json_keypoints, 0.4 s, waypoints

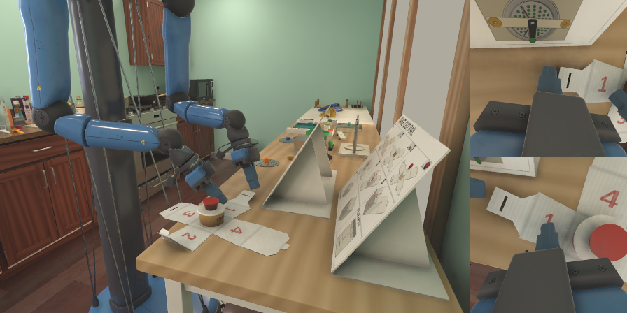R 415 -9 32, 53 33 -79, 53 -85 0, 0. L 438 138 33, 43 -13 -90, 0 -99 14, 0. Base. Camera 870 -608 376, -54 80 -27, 83 56 -2
{"right": {"points": [352.1, -48.7, 126.1, 409.9, -0.9, 31.8, 420.4, -17.9, 31.8]}, "left": {"points": [387.3, 154.2, 140.3, 438.3, 128.6, 34.2, 438.4, 148.4, 31.4]}, "base": [0.0, 0.0, 0.000]}

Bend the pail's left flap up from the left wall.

{"right": {"points": [353.8, -48.1, 116.9, 411.4, -0.2, 22.6, 422.2, -17.6, 22.6]}, "left": {"points": [388.7, 147.5, 128.9, 439.7, 119.9, 23.1, 439.8, 144.0, 19.7]}, "base": [0.0, -0.1, 0.000]}
